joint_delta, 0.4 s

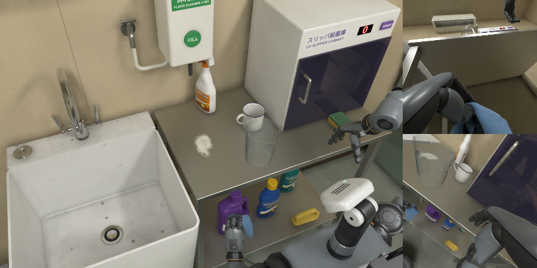R joints 104 115 -55 120 -62 98 -143, 332 -239 951, -16 3 -99, 99 2 -16, 96, tips 17 -13 122, 29 106 123, 6 107 125, -18 107 121. L joints -17 51 -48 130 64 45 -33, 422 89 581, 81 -52 -26, -36 -10 -93, 0, tips 15 -37 123, 24 -52 125, 6 -52 126, -13 -48 121. Torso joints 313. Camera -235 527 1831, 66 -27 -70, -38 -92 0

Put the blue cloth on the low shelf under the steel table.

R500501499501500499500500t500500500 L469374621482757406264500t507465482i498524488m500513493r500500500
